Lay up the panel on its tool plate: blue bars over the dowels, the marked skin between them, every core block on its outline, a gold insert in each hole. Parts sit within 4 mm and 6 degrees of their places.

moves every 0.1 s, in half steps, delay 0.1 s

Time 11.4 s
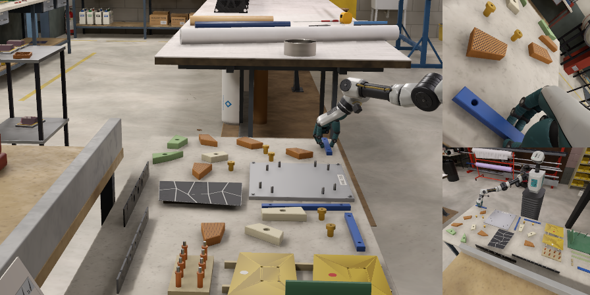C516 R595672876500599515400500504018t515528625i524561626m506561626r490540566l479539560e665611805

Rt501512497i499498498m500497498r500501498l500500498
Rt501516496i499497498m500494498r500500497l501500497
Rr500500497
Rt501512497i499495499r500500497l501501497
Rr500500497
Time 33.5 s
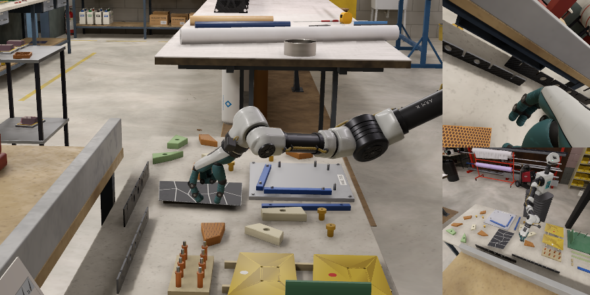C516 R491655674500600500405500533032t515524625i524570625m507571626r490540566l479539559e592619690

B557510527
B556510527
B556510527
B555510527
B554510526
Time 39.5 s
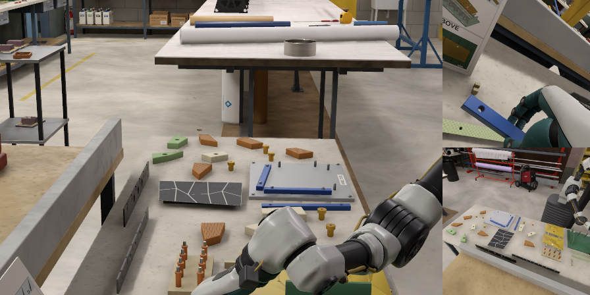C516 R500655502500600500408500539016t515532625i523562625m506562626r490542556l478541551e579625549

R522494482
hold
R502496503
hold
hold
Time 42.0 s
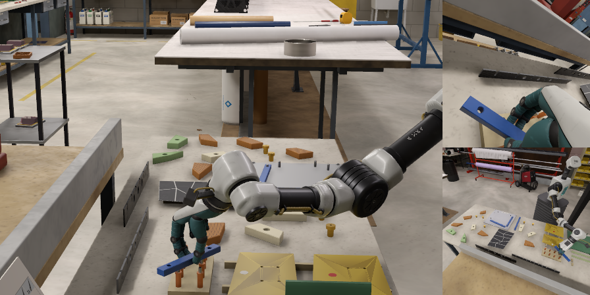C516 R485655596500600500427500569015t514532625i524562625m506562626r490543556l478541551e574624615

B443475425
B444475426
B443475426
B444476427
B444476427
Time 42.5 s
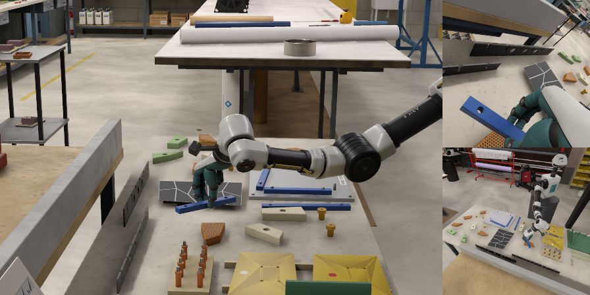C516 R495655686500600500450500587015t514532625i524562625m506562626r490543556l478541551e589624684

B446476429
B448477432
B451478436
B454479439
B458481444
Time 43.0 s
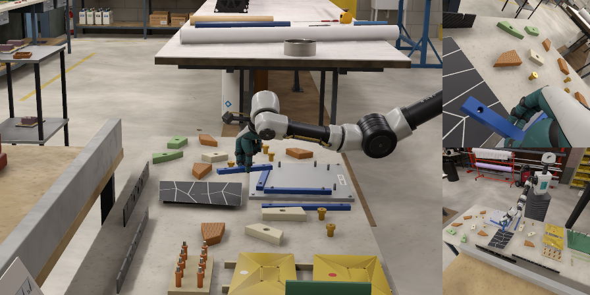C516 R524655757500600500472500596015t514532625i524562625m506562626r490543556l478541551e613624732

B462483450
B466484455
B471486462
B477489469
B482491476
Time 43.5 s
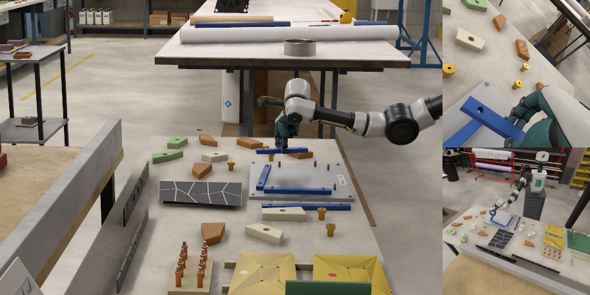C516 R553655800500600500488500599015t514532625i524562625m506562626r490543556l478541551e635624758

B488494483
B493496490
Rt502512496
hold
hold
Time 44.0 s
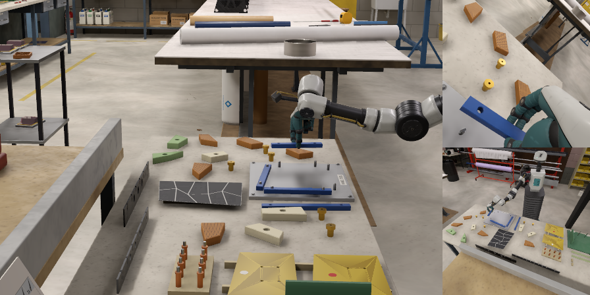C516 R561655810500600500493500600015t515532624i524562625m506562626r490543556l478541551e640624764

R503494500500502500500
R506494501
hold
hold
hold
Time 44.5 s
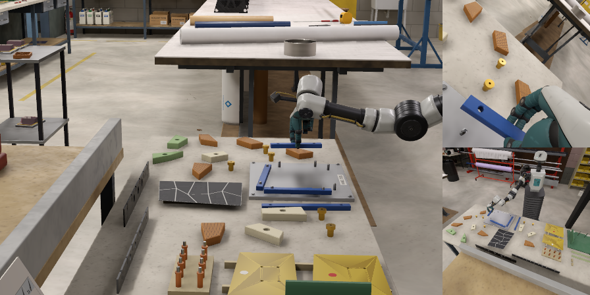C516 R561655810500600500493500600015t515532624i524562625m506562626r490543556l478541551e640624764

R493502480500498500500
R488510465500496500500
R488524465500496500500
R495532482
R501524494
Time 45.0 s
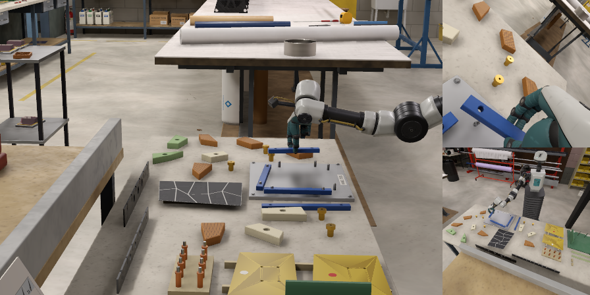C516 R558660805500600500491500600016t515532624i524562625m506562626r490543556l478541551e639624760

hold
hold
hold
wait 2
R503494500
hold
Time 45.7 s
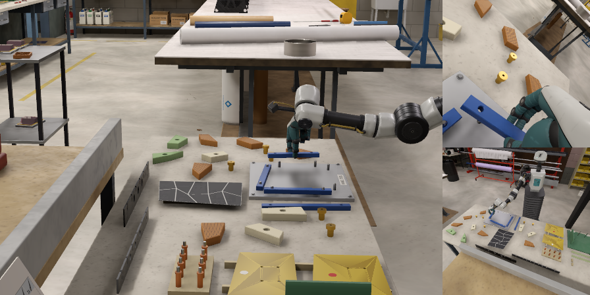C516 R559661805500600500491500600016t515532624i524563625m506562626r490543556l478541551e639625760

hold
hold
R517504503t500512496i499494498
R528514505501498502500
R526520506
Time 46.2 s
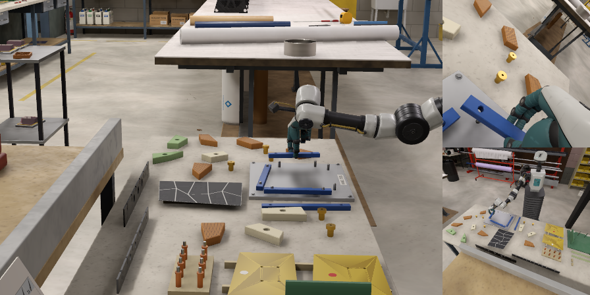C516 R560662806500600500491500600015t515532624i524562625m506562626r490543556l478541551e640625760

R514518502
R504516499
R503516498
R503514498
R503512498t500509498i499496499m500496498
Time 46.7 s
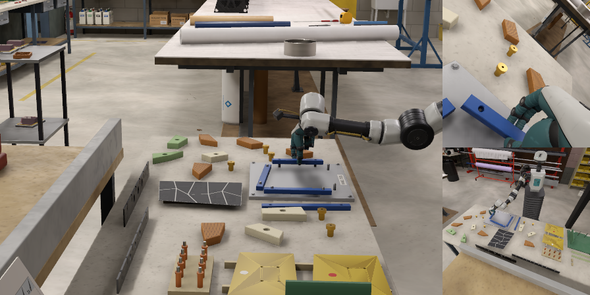C516 R562668806500600500491500600015t515532624i524562625m506562626r490543556l478541551e644630762

R503506498t500503499i500499499m500498499
R502500499t500499500i500501500m500501500
Rt500497500i500503500m500503500
Rt500495500i500505500m500505500
Rt500495500i500505500m500506500r500499502l500499502
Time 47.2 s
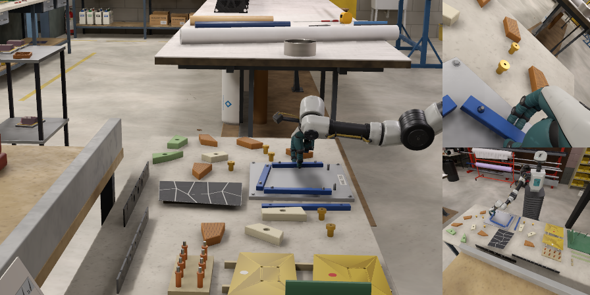C516 R562670806499600500490500600022t515528624i524565625m507565626r490543556l478541551e644630761

R503496498t500497500i500503500m500504500r500498506l501498505
Rm500501500r500499504l500499504
hold
Rr500500502l500500502
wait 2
R503470493r500500502l501500502
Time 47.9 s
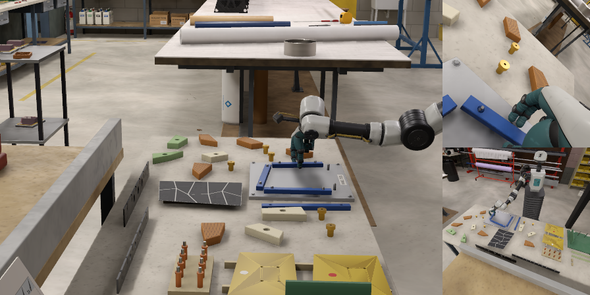C516 R562670806500600500490500600028t515525624i524568625m507568626r490541562l478540557e644630761

R502446482r500500502
R499442447500502500500r500500502
R500462410t500498500i500502500m500502500r500500502l500500501
R500482385500504500500
R499490381r500499501
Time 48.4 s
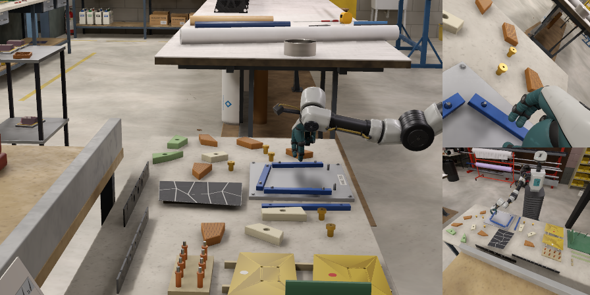C516 R562661797500600500491500600029t515525624i524569625m507569626r490541565l479540559e642630757

R499496384
R499496384499502498500
R499496384
R499496384500504500500
R499498384
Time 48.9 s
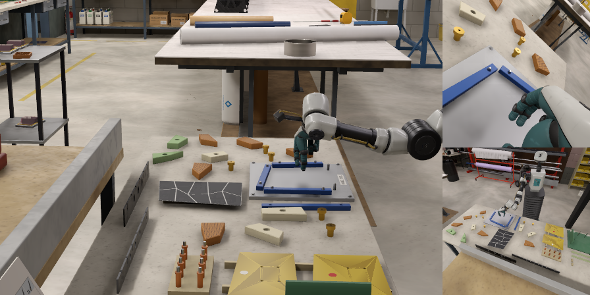C516 R561660765500600500494500600032t514523624i524570625m507570626r490540566l478540559e641631734

R499496384500502500500
R499496384500502500500
R499496384
R499498381500502500500
R501496387500504500500
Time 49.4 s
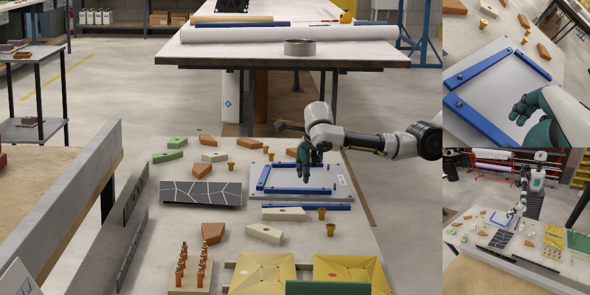C516 R560660735500600501496499600032t514523624i524570625m507570626r490540566l478540559e640625716

R500496400
R500496420
R501496453
hold
hold
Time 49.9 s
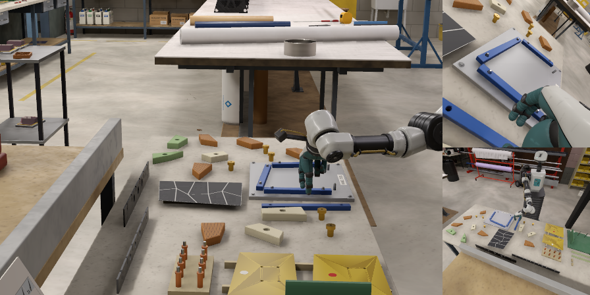C516 R559660716500600501498499600032t514523624i524570625m507570626r490540566l478540559e639617707

hold
hold
hold
R502498499
hold
hold
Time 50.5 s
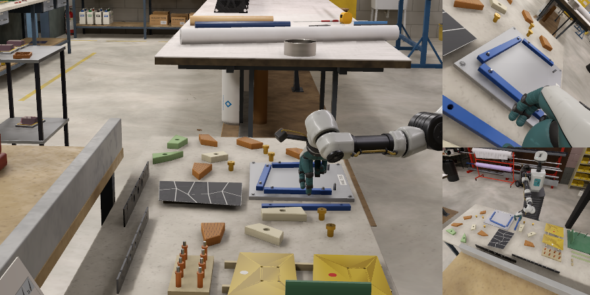C516 R559661716500600500498500600032t514523624i524570625m507570626r490540566l478540559e639617707

hold
R503512500
R502530499499500498500
R503544498
R502540499
R504538499
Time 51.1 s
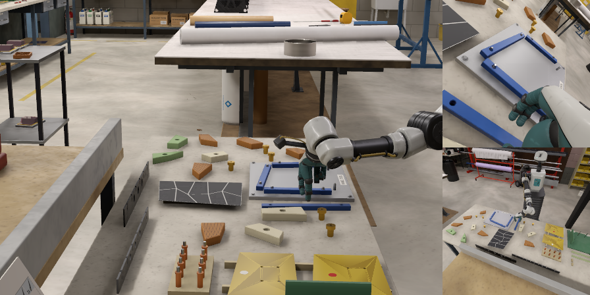C516 R559666716501600500498500600032t514523624i524570625m507570626r490540566l478540559e638617707

R504528499
R503514498
hold
hold
Rt501505500i500495500m500494500
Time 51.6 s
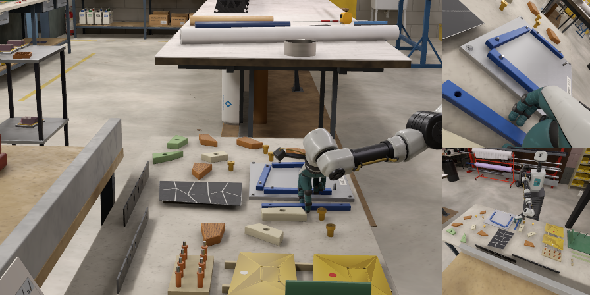C516 R559673716501600500498500600032t514523624i524570625m507570626r490540566l478540559e638617708

hold
R503498500t500505500i500495500m500494500
Rt500504500i500495500m500494499
Rt500504500i500495500m500494500
R503496498t500504500i500495500m500499500
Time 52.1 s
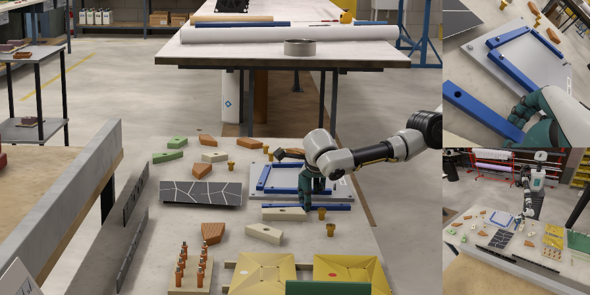C516 R559673716501600500498500600019t515529624i524563625m507562626r490540566l478540559e638617708

Rt500499500i500495500
Rt500504499i499499500m500497499
Rt501509498i499497499m499494498r500500498l501500498
Rt501514496i499496498m499493497r500500497
Rl501500497
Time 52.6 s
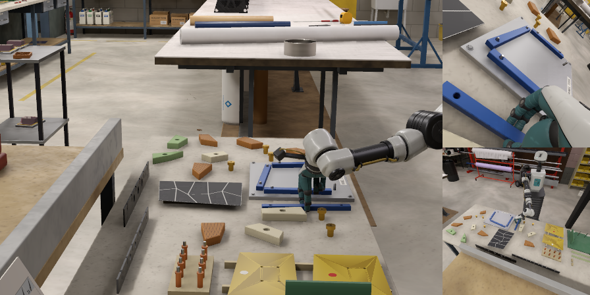C516 R559673716501600500498500600016t515530625i524561626m506561626r490540565l479540558e638617708

Ri499494498r500500497
Rm500493498r500500497l501500498
Rl500500498
Rr500500497l500500498
hold
R503486500r500501497l500501498
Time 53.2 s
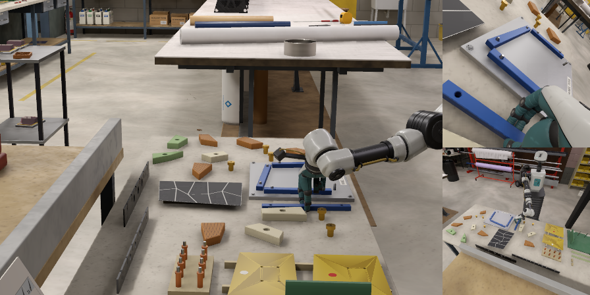C516 R559673716501600500498500600015t515530624i524561625m506560626r490540560l479540554e638617708

R504468502
R501452519498494501500
R502442548498482501500r500501498l500501498
R504448578500472500500
R506462599501466502500
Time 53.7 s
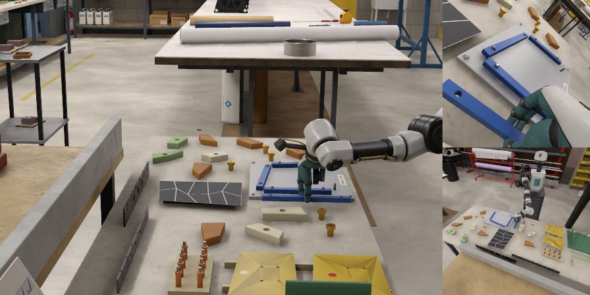C516 R559666720500600499493501600016t515530624i524561625m506560626r490541557l478541552e640622710

R505478609501462502500r500502499
R508488612500460500500
R509492611502458499500
R514494610503458500500
R515496609501456502500
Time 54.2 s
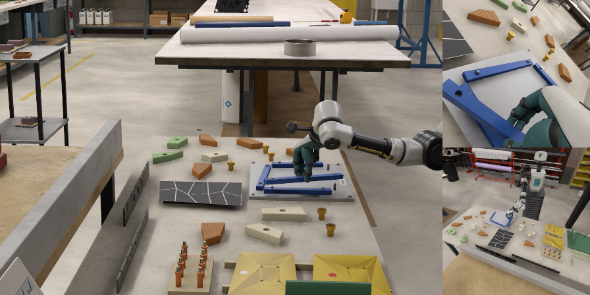C516 R560661746501600499461501592016t515530624i524561625m506560626r490543556l478541551e646637727

R520496608501454502500
R524496603500454500500
R528494595500452500500
R529494580500450500500
R534494562501450502500
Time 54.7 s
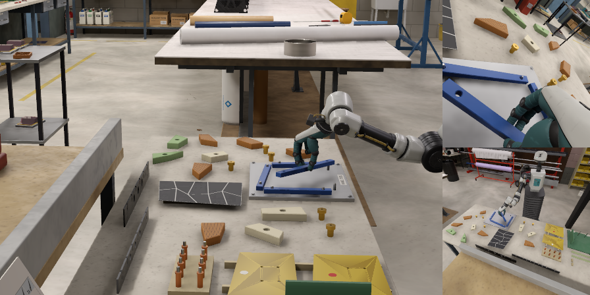C516 R566661775501600500426500567016t515530624i524561625m506560626r490543556l478541551e660645761

R537494542500450500500
R542494522500450500500
R548494498498450501500
R554496477498450501500
R556496461500454500500
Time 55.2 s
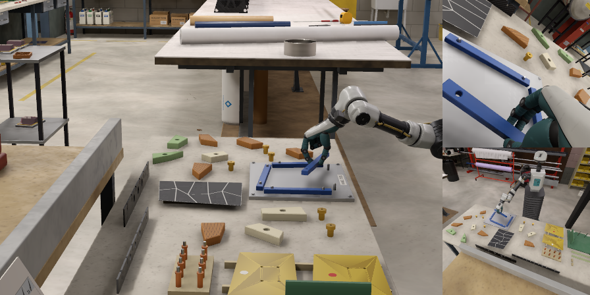C516 R576661782500600501404500529016t515530624i524561625m506560626r490543556l478541551e676640787

R554496455500460500500
R540496462499474498500
R522496479499488498500
hold
R499496498498500501500
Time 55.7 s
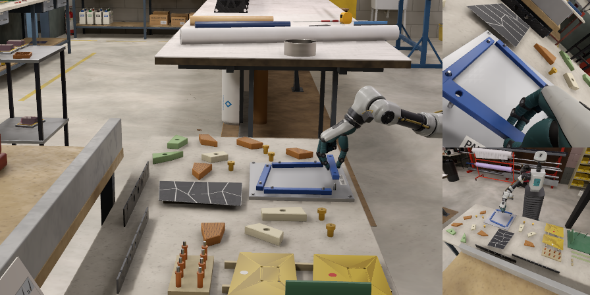C516 R585661774500600501400500505016t515530624i524561625m506560626r490543556l478541551e683636795

hold
R502496499
R502498499
R502508499502498499500
R499520498503496500500
